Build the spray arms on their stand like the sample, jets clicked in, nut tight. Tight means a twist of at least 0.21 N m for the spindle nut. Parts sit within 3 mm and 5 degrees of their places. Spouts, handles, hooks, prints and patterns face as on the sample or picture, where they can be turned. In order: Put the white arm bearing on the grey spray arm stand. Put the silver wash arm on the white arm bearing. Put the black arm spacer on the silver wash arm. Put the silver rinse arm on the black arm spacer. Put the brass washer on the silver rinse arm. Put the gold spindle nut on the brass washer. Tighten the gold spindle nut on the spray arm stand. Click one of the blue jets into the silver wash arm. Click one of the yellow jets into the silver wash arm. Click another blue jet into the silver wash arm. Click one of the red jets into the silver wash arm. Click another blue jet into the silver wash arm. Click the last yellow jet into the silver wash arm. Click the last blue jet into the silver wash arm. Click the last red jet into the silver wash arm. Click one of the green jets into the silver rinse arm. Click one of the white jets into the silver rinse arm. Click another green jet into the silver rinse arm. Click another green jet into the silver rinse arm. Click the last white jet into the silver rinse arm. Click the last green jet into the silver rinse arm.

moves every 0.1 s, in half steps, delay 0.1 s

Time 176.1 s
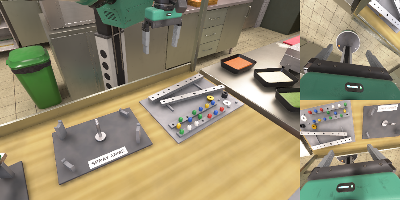C541 R515569394496600498413496452110e424514394 L534553505500600499444500417110e596507574

R624536487496540496500e625510496
R625544496498538496500e626520502
R620550505498536496500e620522509
R609554514498534496500e609528514
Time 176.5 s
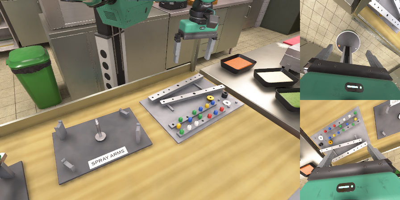C541 R542579392497600498402497479110e450517394 L534553505500600499444500417110e596507574

R596552521501530494500e597532517
R582548524503526494500e583534518
R566540522502522496500e569530518
R548532519500516498500e553524517
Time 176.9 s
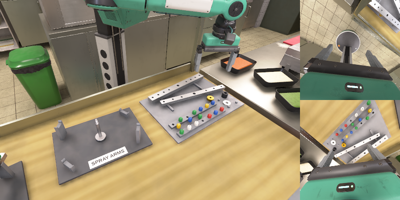C541 R562591397499600500400499501110e468524398 L534553505500600499444500417110e596507574

R529520515500510498500e533518511
R511508509e516512505
Re508506503
hold
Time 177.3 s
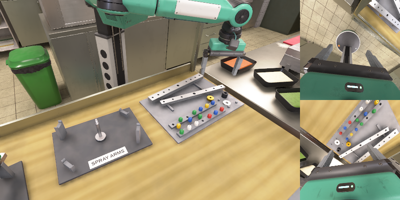C541 R565593398500600500400500504110e472526399 L534553505500600499444500417110e596507574

hold
R500498502
hold
hold
hold
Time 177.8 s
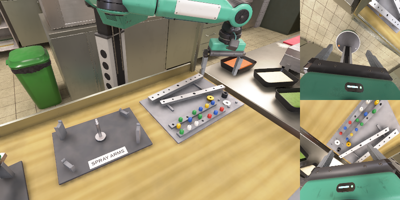C541 R565593398500600500400500504110e472526399 L534553505500600499444500417110e596507574

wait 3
R498496504
hold
R498496504
hold
hold
R514518505500500500460
R531542509500500500460
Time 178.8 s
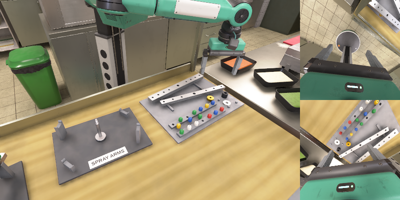C541 R565593398500600500400500504109e473527399 L534553505500600499444500417110e596507574

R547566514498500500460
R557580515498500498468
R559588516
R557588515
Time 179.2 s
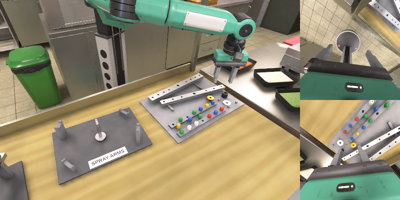C541 R578612401500600500400500504046e486537405 L534553505500600499444500417110e596507574

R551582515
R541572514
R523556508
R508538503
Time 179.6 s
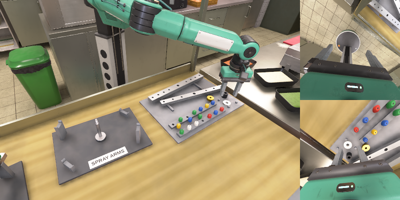C541 R586627403500600500400500504046e497547413 L534553505500600499444500417110e596507574

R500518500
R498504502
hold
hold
